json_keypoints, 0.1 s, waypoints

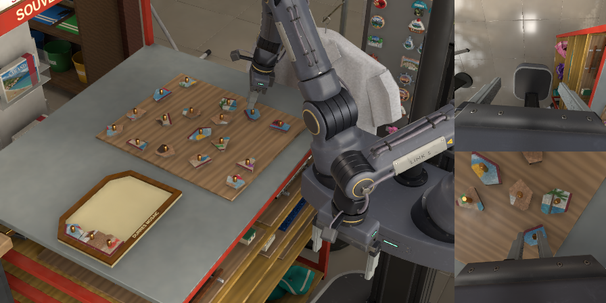R -73 -550 67, 16 -20 -97, -78 -62 0, 23. L 440 66 236, 0 0 -100, 0 -100 0, 110. Base. Camera 1308 476 1281, -60 -49 -63, -62 78 -1
{"right": {"points": [-92.0, -525.1, 182.5, -55.6, -536.0, 66.6, -89.7, -563.0, 66.6]}, "left": {"points": [440.5, 65.5, 355.9, 440.3, 0.6, 235.8, 440.3, 130.6, 235.9]}, "base": [0.0, 0.0, 0.000]}

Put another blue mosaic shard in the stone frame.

{"right": {"points": [-101.4, -524.5, 179.1, -65.4, -535.3, 63.1, -99.5, -562.2, 63.1]}, "left": {"points": [440.8, 65.9, 355.8, 440.7, 1.0, 235.8, 440.7, 131.0, 235.9]}, "base": [0.3, 0.1, 0.001]}
